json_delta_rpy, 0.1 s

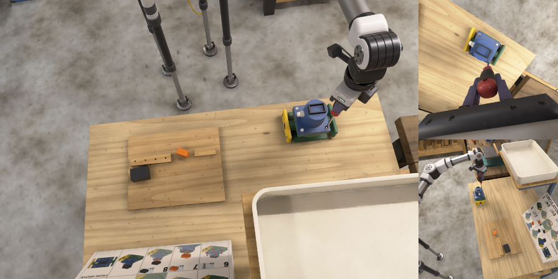R 868 146 234, 1 1 -100, -35 94 1, 31. Base. Camera 1072 -254 995, -34 6 -94, 43 90 -9

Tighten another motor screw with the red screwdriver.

{"arm": {"position": {"x": -0.5, "y": 0.0, "z": -0.1}, "rotation": {"roll": -0.2, "pitch": 0.0, "yaw": 12.4}, "grip": 0.20}}
